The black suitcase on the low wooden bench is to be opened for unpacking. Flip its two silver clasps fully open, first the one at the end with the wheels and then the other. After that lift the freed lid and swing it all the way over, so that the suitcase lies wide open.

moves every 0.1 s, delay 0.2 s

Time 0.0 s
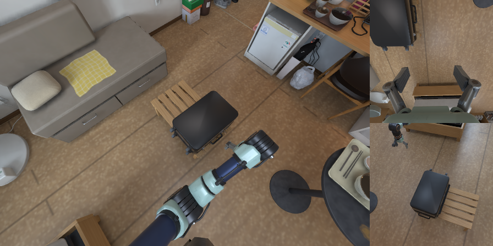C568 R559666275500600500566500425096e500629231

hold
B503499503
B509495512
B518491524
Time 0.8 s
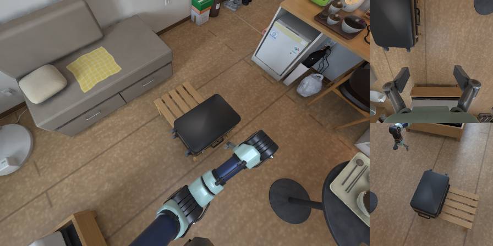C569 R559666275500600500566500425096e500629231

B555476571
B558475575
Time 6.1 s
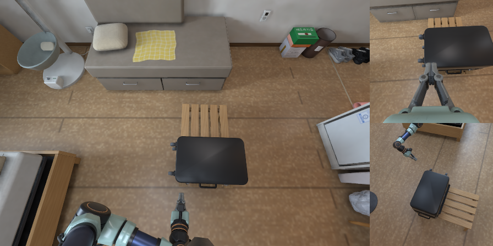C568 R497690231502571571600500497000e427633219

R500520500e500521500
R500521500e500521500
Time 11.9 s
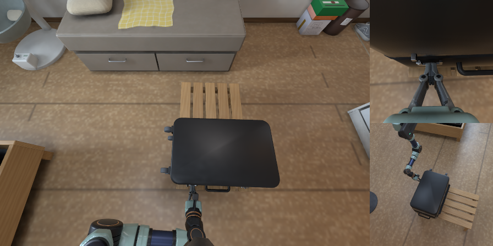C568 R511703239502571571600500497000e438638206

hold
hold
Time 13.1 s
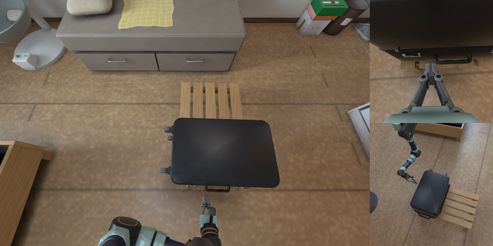C568 R531691227502571571600500497000e456641205

R548496501
R546498502
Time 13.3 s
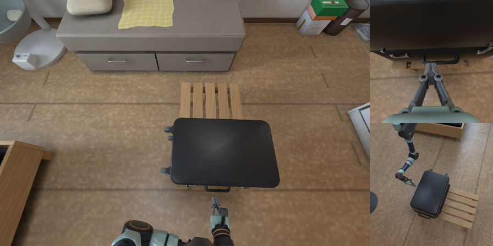C568 R542690227502571571600501497000e467642203

R540499502
R536499502
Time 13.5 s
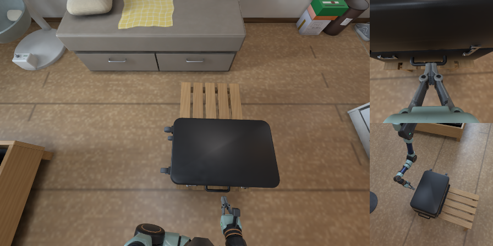C568 R552689228501571571600501497000e476641201

R529499501
R521500501
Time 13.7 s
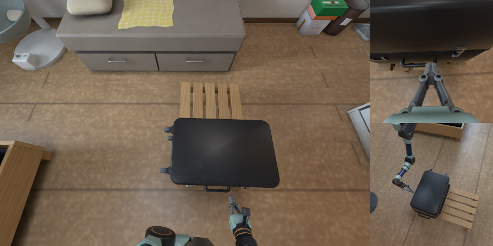C568 R560689228501570571600501497000e484639200

R511500500
R503500500
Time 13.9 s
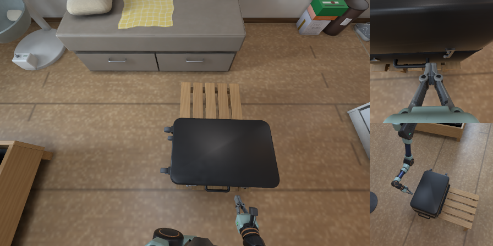C568 R565689229502571571600501497000e489638199

hold
hold
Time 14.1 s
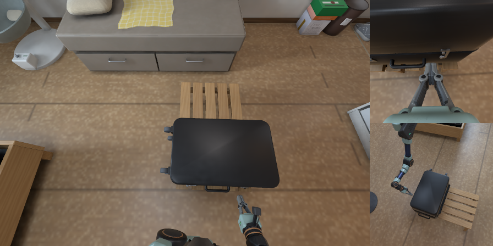C568 R566689229502571571600500497000e490638199

R502505503
R504510507
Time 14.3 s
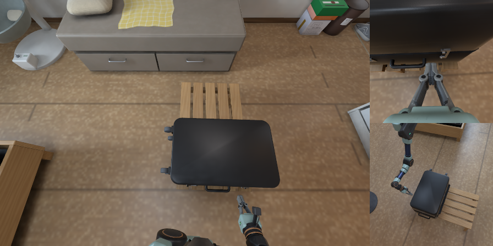C568 R566689229502571571600500497000e490638199

R507514512
R509516514
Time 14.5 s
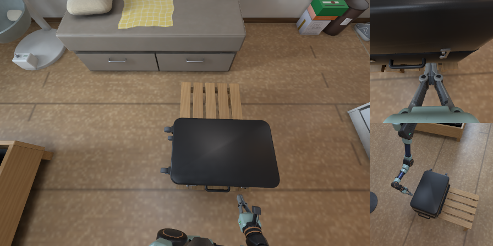C568 R567691230502571571600500497000e491637200

R510515513
R510511511
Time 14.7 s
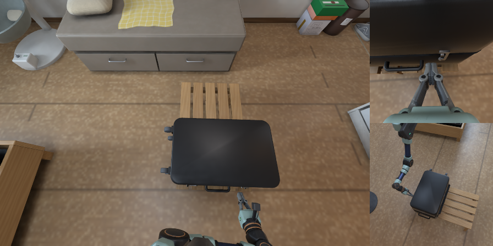C568 R569695233502571571600500497000e494637200

R509506507
R510502504
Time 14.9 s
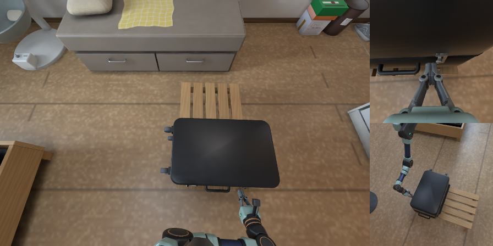C568 R571697236502571571600501497000e497635201

R511501501
R512500500
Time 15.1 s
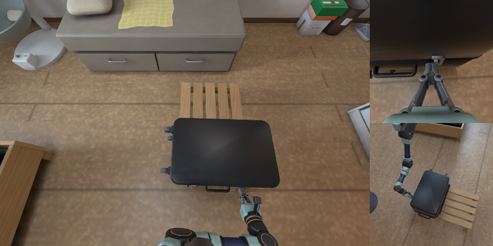C568 R573698237502571571600500497000e499634201

R512500499
R513502499
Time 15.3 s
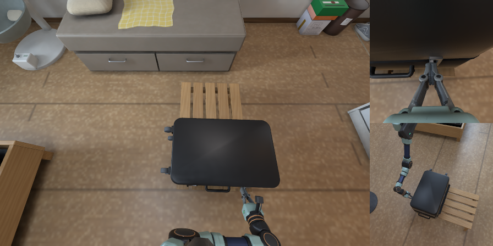C568 R575698237502571571600501497000e502633201

R512505500
R511507500
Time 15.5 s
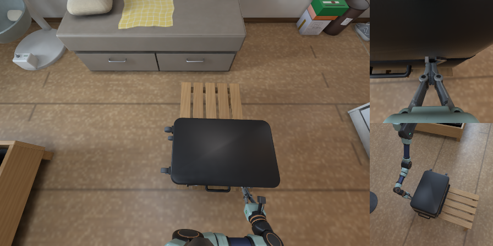C568 R578699237502571571600500497000e505632200

R508509501
R505509501
